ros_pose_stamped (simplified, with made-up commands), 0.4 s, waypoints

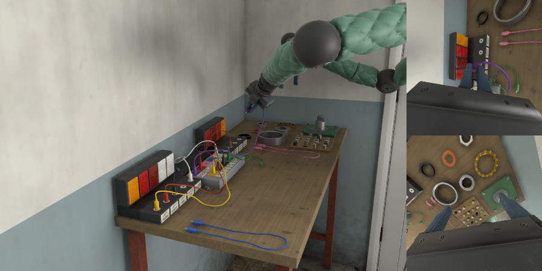R 887 5 255, 0 0 -100, 0 -100 0, 110. L 784 412 221, 67 -17 -72, -75 -14 -65, 13. Camera -274 1626 604, 71 -64 -30, -67 -74 -3
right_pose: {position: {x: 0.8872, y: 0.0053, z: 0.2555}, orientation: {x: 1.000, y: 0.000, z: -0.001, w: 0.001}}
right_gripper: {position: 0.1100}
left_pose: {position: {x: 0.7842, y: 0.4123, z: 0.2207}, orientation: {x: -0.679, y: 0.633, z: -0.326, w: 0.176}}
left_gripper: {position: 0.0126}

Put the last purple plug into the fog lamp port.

right_pose: {position: {x: 0.8880, y: 0.0053, z: 0.2548}, orientation: {x: 1.000, y: 0.000, z: 0.000, w: 0.001}}
left_pose: {position: {x: 0.8374, y: 0.4665, z: 0.1770}, orientation: {x: -0.876, y: 0.299, z: -0.368, w: 0.088}}
left_gripper: {position: 0.0002}
